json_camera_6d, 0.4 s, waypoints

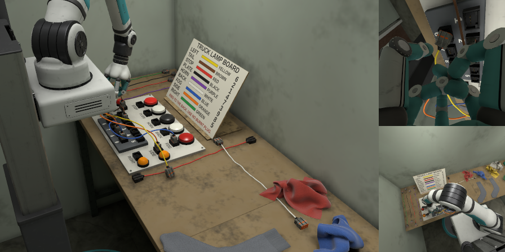R -310 -108 1580, -24 94 23, 76 33 -56, 28, tips 0 -35 146, 25 -8 108, -4 -6 133, -14 20 147, 20 6 93. Base. Camera 894, 1 -84 -54
{"arm": {"position": [-0.310, -0.108, 1.580], "rotation": [0.603, -0.043, 0.796, 0.761, 0.331, -0.558], "gripper": 0.028, "thumb": [0.000, -0.035, 0.146], "index": [0.025, -0.008, 0.108], "middle": [-0.004, -0.006, 0.133], "ring": [-0.014, 0.020, 0.147], "little": [0.020, 0.006, 0.093]}, "base": [0.000, 0.000, 0.000]}

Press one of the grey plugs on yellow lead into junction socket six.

{"arm": {"position": [-0.325, -0.109, 1.575], "rotation": [0.248, -0.361, 0.899, 0.945, -0.116, -0.307], "gripper": 0.027, "thumb": [0.000, -0.035, 0.146], "index": [0.026, -0.008, 0.109], "middle": [-0.004, -0.005, 0.133], "ring": [-0.014, 0.019, 0.147], "little": [0.019, 0.007, 0.094]}, "base": [0.000, 0.000, 0.000]}
